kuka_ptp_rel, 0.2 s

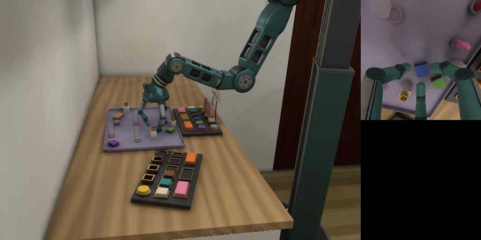R joints -29 18 95 -9 -73 -167, 490 210 38, 0 0 -100, -96 -28 0, 41, tips 0 -29 152, 25 15 152, -25 14 152. Torso joints 662. Base. Camera 90 1280 510, 25 -89 -37, -96 -28 2

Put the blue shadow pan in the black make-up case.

PTP_REL {A1 -0.01, A2 -0.41, A3 -1.72, A4 -0.12, A5 2.12, A6 0.36}
GRIP(36.1)
SET_thumb({thumb_x 0.0, thumb_y 2.5, thumb_z 0.1})
SET_index({index_x -3.2, index_y -1.4, index_z 0.0})
SET_middle({middle_x 2.9, middle_y -1.9, middle_z 0.1})
